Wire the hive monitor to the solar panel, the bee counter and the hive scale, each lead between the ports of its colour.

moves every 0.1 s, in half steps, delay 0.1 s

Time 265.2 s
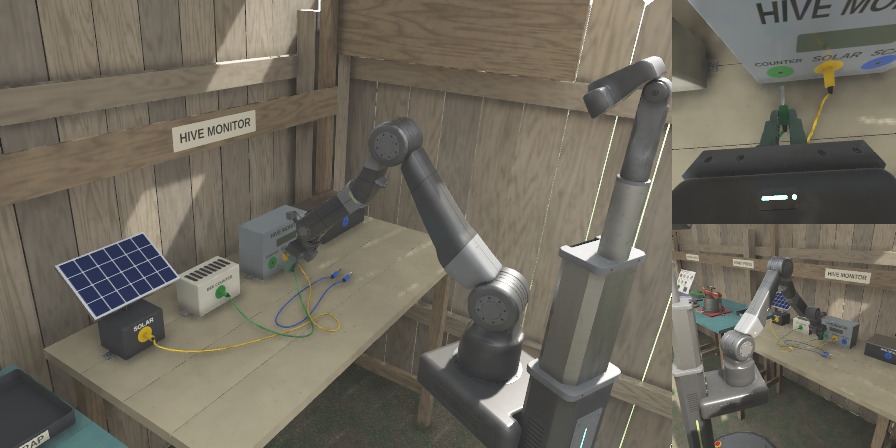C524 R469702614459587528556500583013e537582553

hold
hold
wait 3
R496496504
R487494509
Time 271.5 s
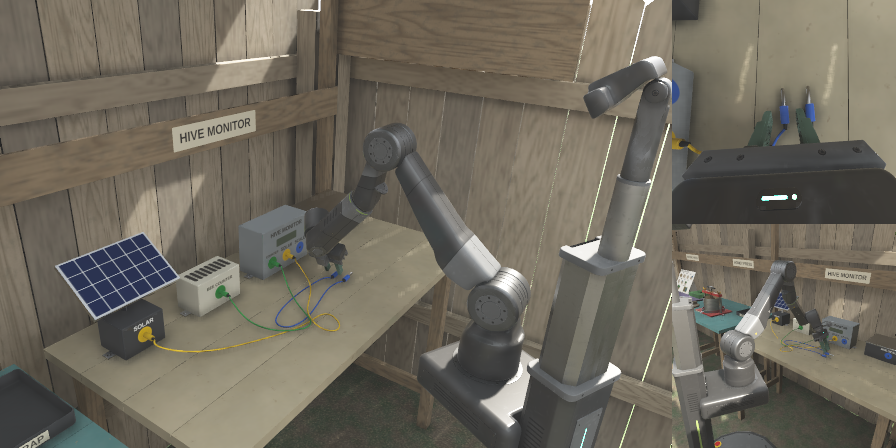C524 R505708624523587544588500453034e533587557

R502508498
hold
hold
R502498500500500500466
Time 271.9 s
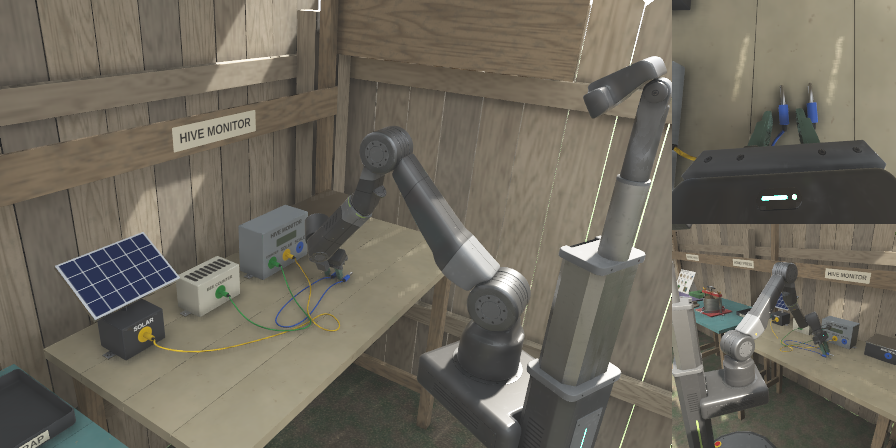C524 R505711624523587544589500454034e532589558

hold
hold
R502498498
hold
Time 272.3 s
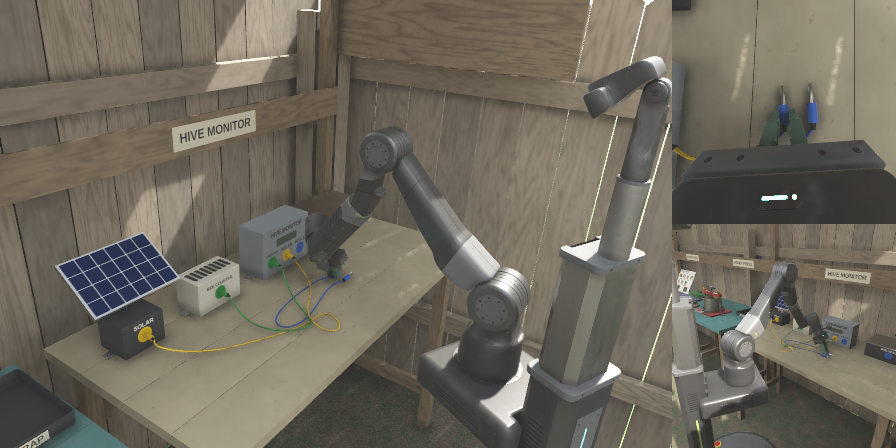C524 R505711624523587544589500454013e532589558

hold
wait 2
R500482502500496500500
R499464506500488500500
R497454512500468500500
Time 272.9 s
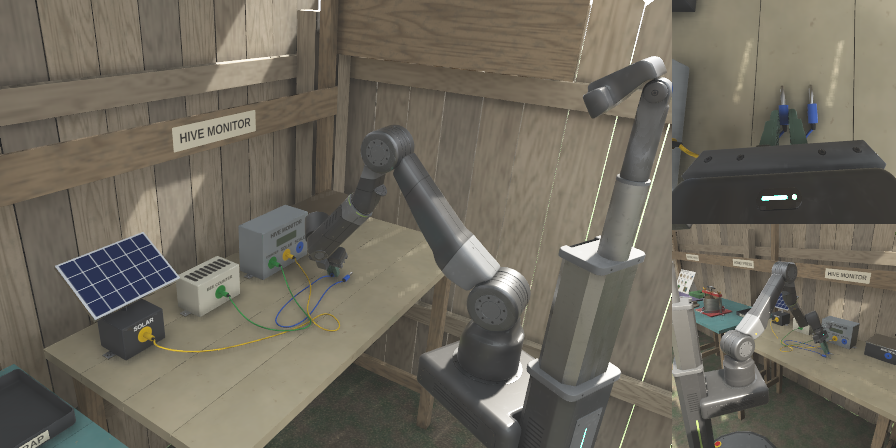C524 R505709624522587545590500456013e533588558

R492454515500446500500
R490456521500432500500
R487462527500428502500
R485472530500430502500
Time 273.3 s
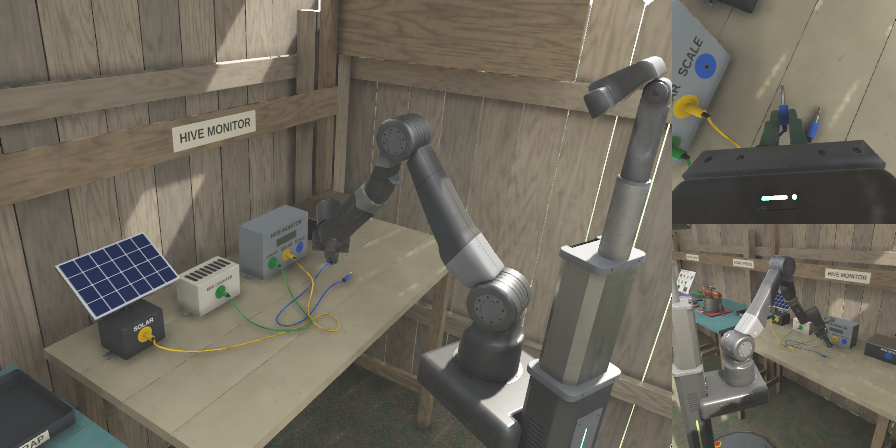C524 R503699628502587550600500497013e541580556

R482482534500434500500
R482492532502442500500
R483496528502450500500
R486502521500454500500
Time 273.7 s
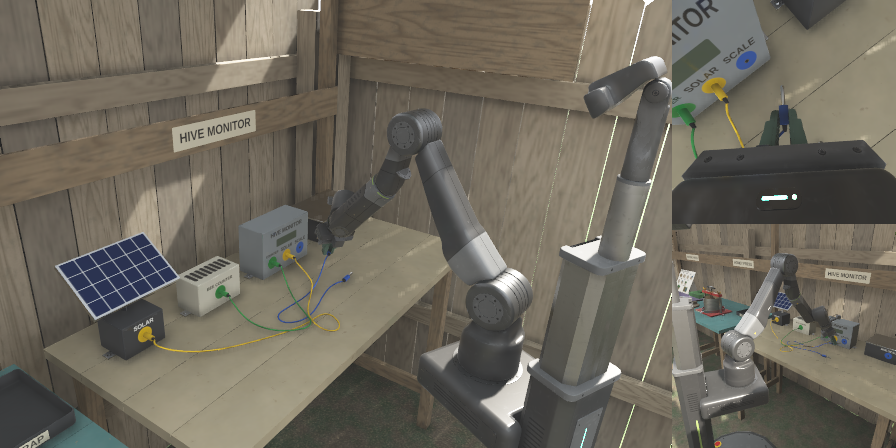C524 R499696636478587545590500543013e548578559

R486506519500458500500
R484508514500458498500
R483510512500458498500
R481512512500462500500
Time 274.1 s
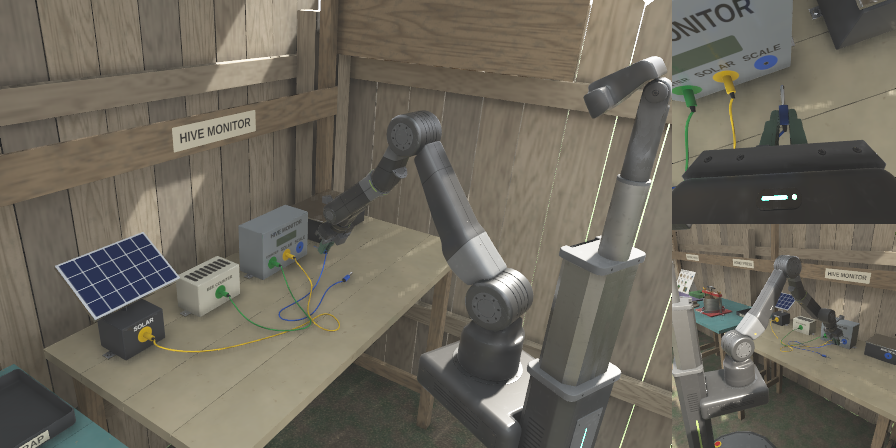C524 R494698640464587535569500572013e548580565

R479514512500468500500
R481514512500478500500
R485512510500490500500
R491506505
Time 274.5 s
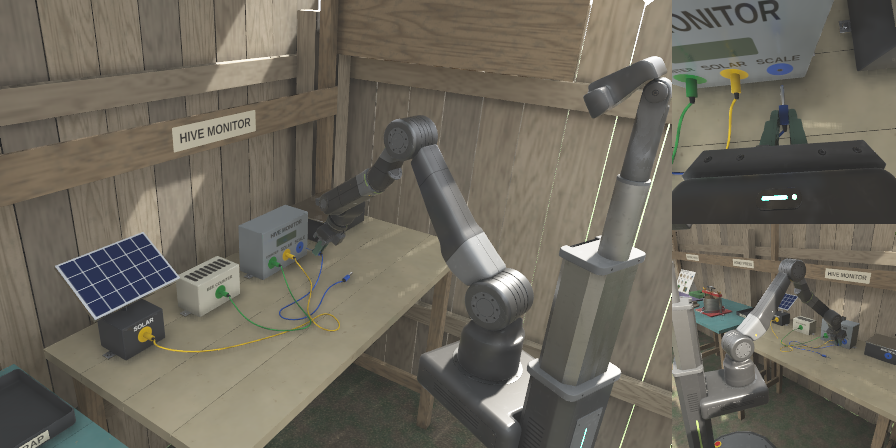C524 R490701643459587528557500582013e547584569

hold
hold
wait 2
R502500500500498500500
hold
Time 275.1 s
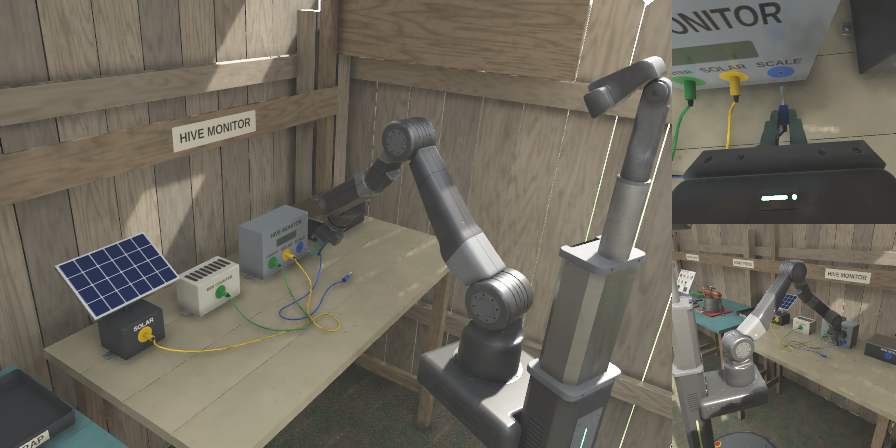C524 R489702643459587528557500582013e546585570

hold
hold
R496496504
R487494509
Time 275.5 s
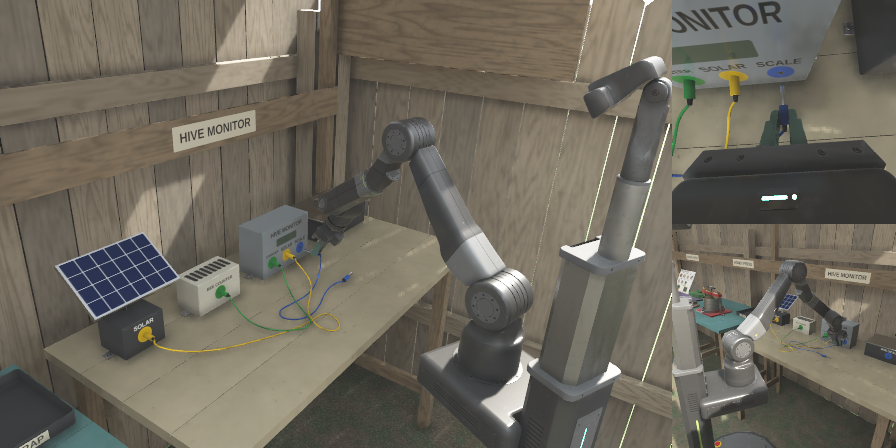C524 R489702643459587528556500583013e546585570

R481496512
R478498516
R476498515
R476498515
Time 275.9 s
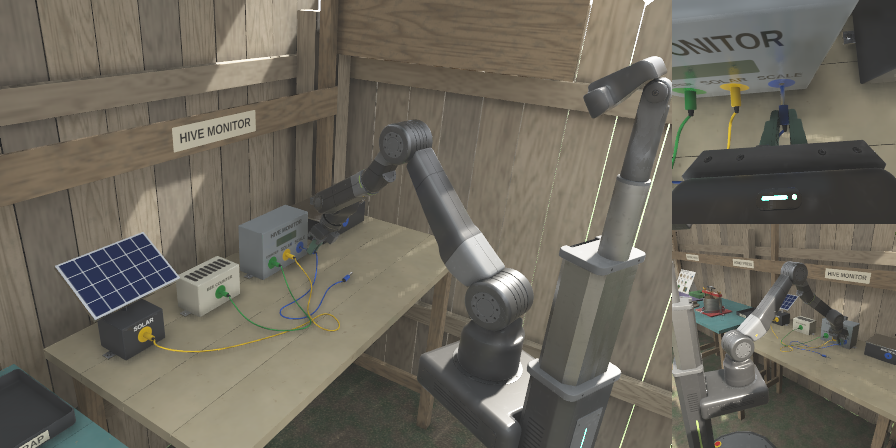C524 R484702647459587528556500583013e544588572

R476498515
R474498517
R476498517
R474498519
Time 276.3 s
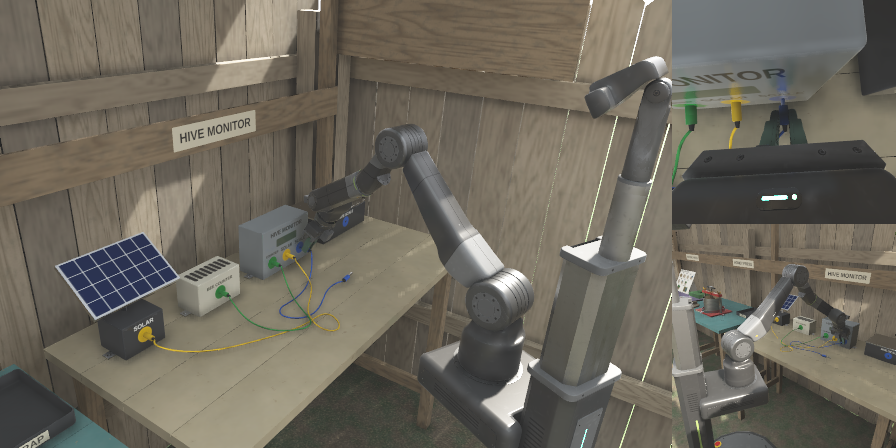C524 R481702649460588527556500583013e541591573

R480498514504502504500
hold
R489498509
hold
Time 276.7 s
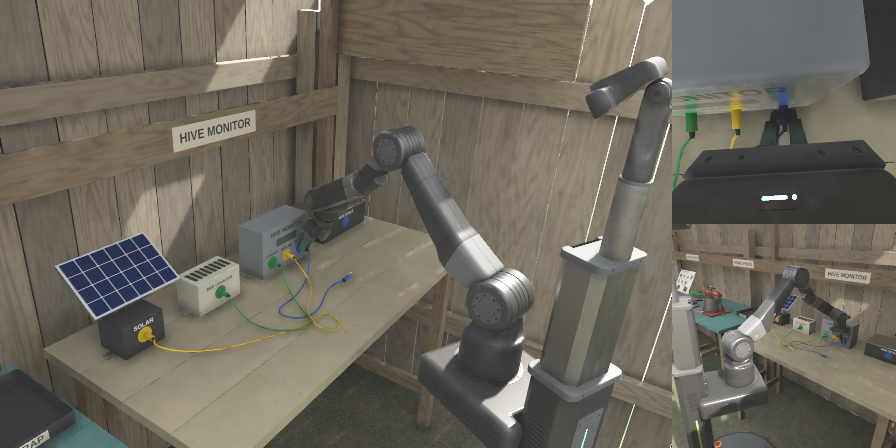C524 R479702650460588527556500583013e541592573

R489498507
R498498504
R504498498
R504498496
R504496496
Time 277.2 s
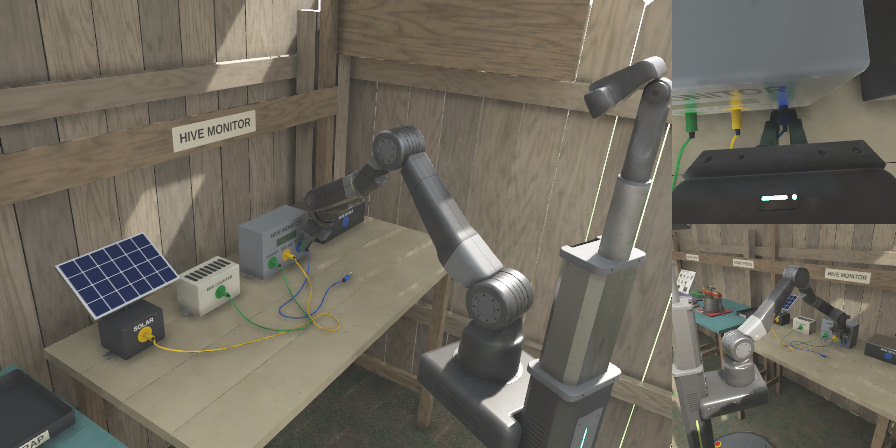C524 R479702650459587528556500583013e541591573

hold
hold
R504496496500500500521
hold
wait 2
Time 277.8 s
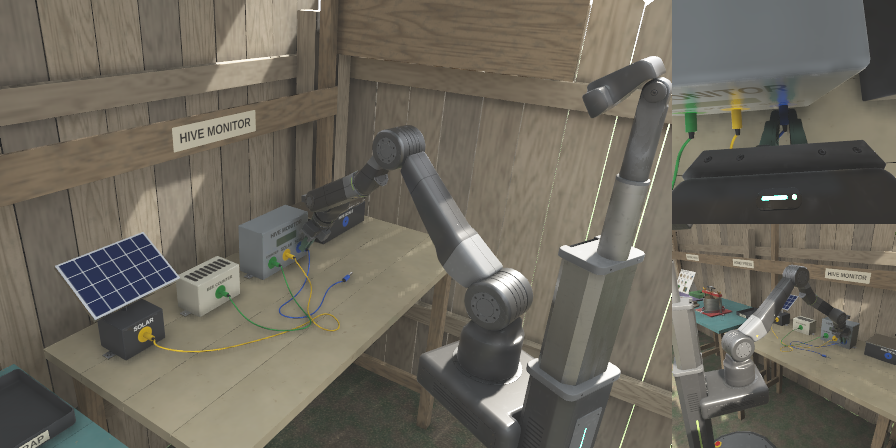C524 R479702650459587528556500583013e541591573

hold
hold
hold
hold
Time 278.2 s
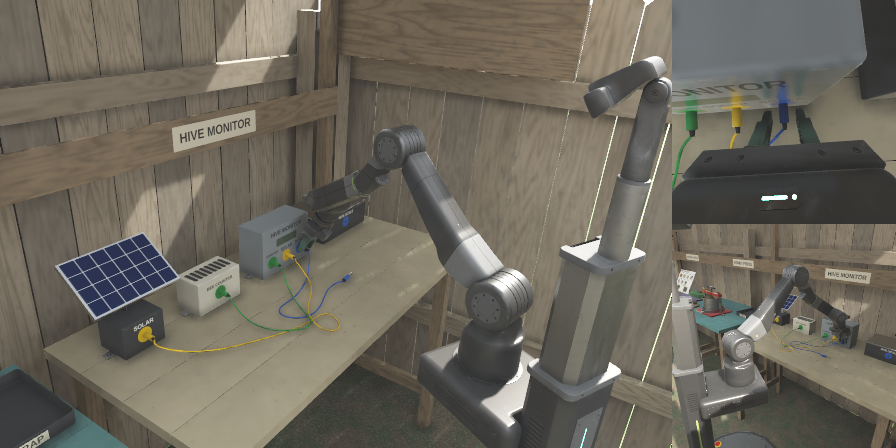C524 R480701650459587528556500583034e542591573

hold
R509484495
R517468490500502502500
R528452483500518502500
R534444480500536500500
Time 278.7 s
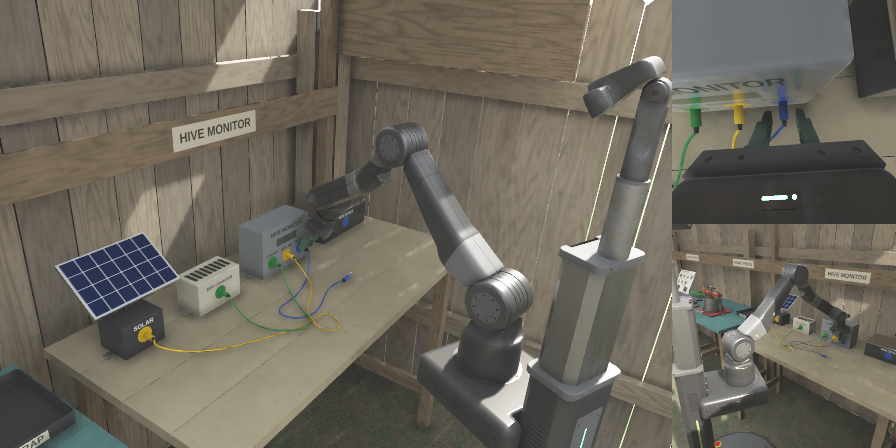C524 R481698649459587528557500582034e543588571

R535450478500544500500
R535462478500548500500
R537474474500552500500
R540484468500552500500
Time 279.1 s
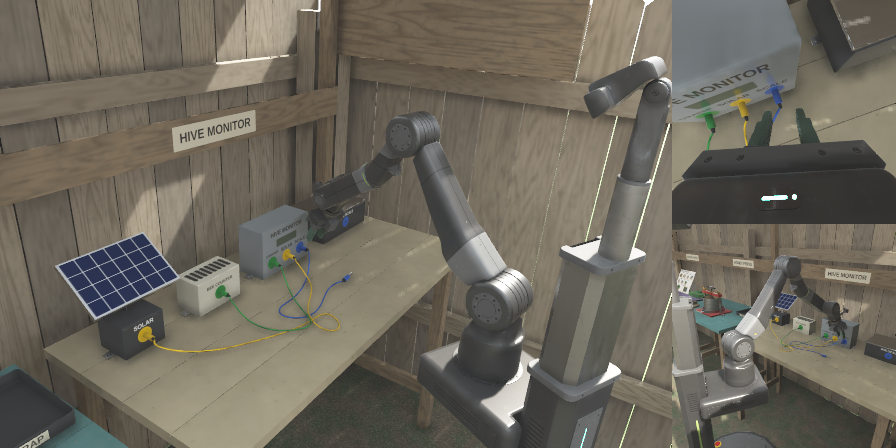C524 R489688645469587539579501561034e548579562

R542494464500554500500
R545504461500558500500
R545514457500562500500
R545522455502564500500
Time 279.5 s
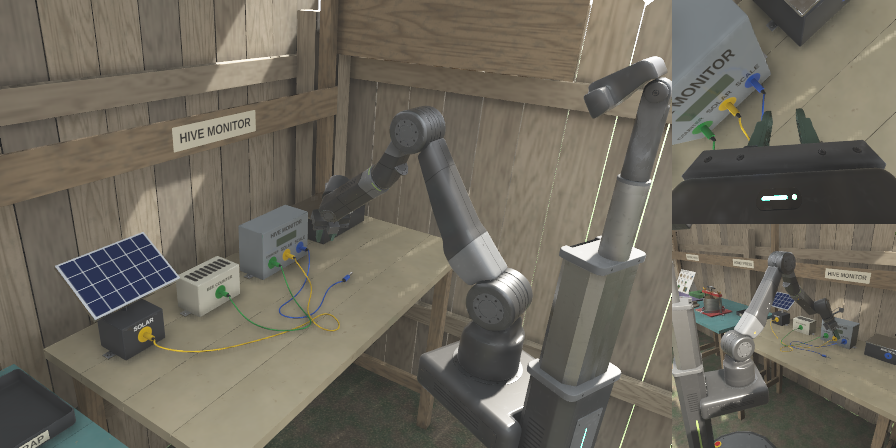C524 R499687636491587549598500518034e548575555

R548528453500566500500
R548532451500568500500
R544534453500560500500
R539534456500548500500
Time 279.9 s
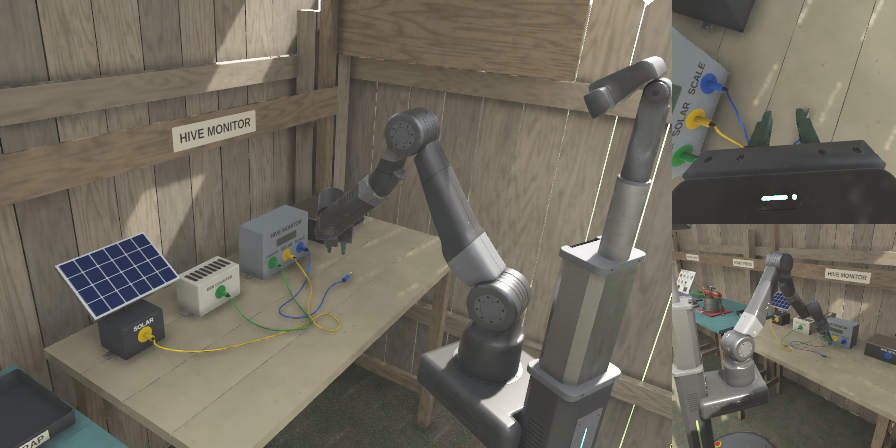C524 R509694625516587548595500469034e543577553

R530528467500530500500
R521520478
R511510487
hold
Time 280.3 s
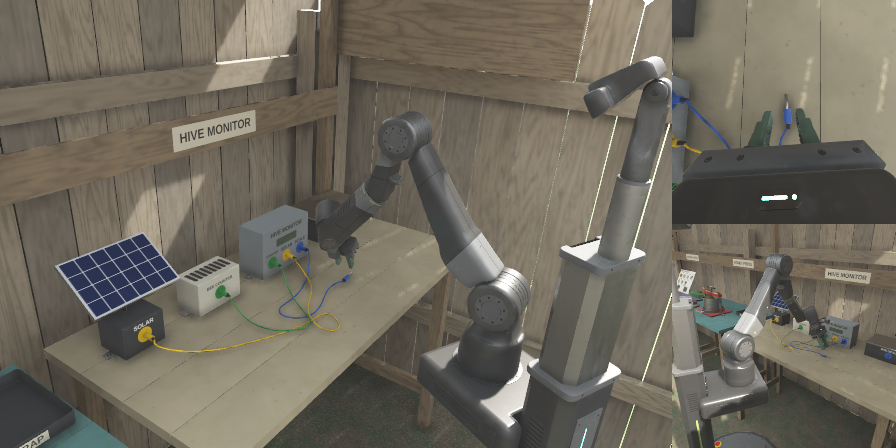C524 R514700619524586544588500452034e541578552

hold
hold
R502500500500502502500
hold
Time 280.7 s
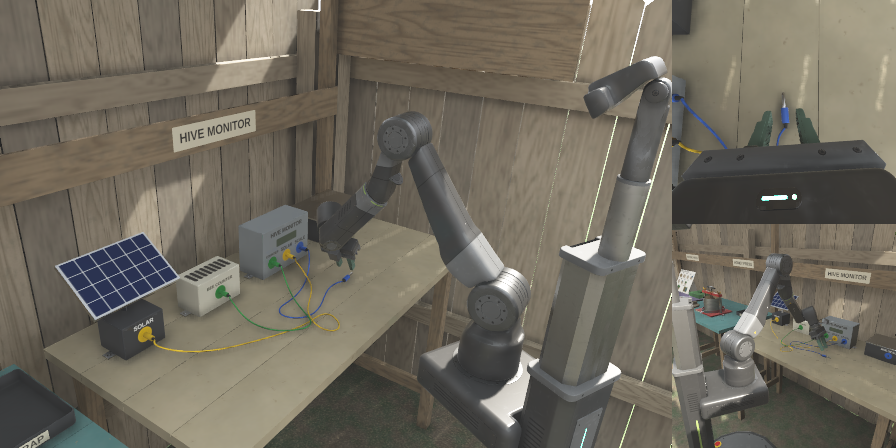C524 R514700619524587544588500452034e541578552

R502498500500500500500
hold
hold
R502512498
R502526498500498500500
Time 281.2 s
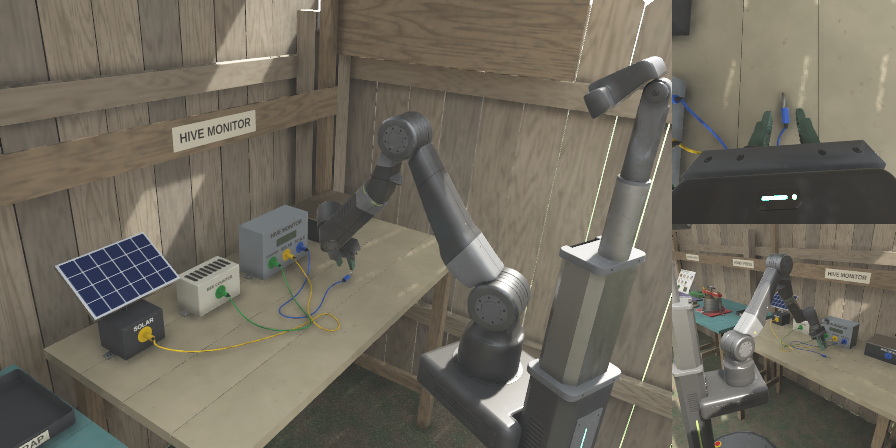C524 R514700619524587544588500452034e541578553

R502540500500496500500
R504544500
R504536500
R502522500
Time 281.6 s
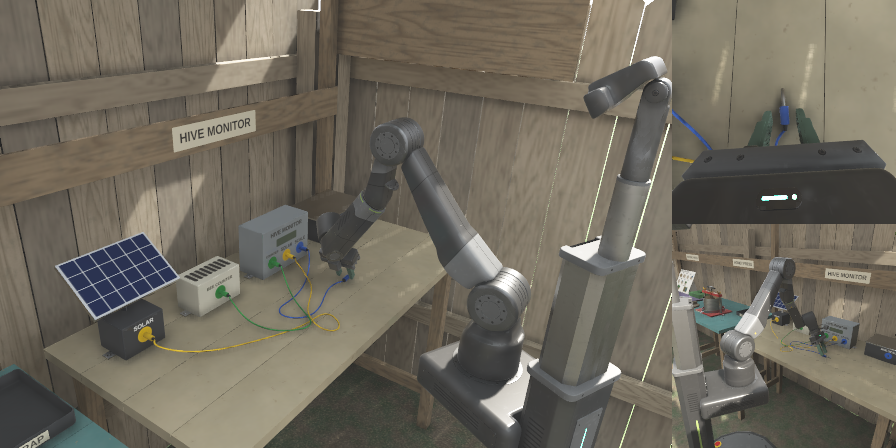C524 R514709619523587544588500453034e537583556

R502508498
hold
hold
R502500500500500500466
hold
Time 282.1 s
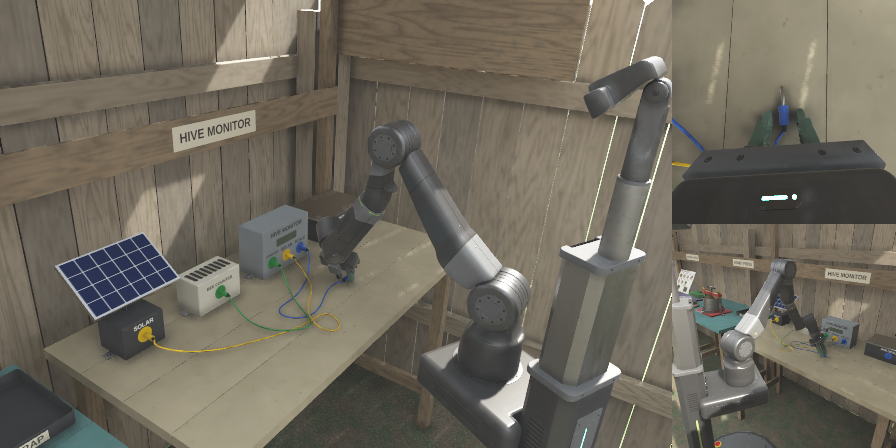C524 R515711619523587544588500453034e536585557

hold
hold
hold
hold
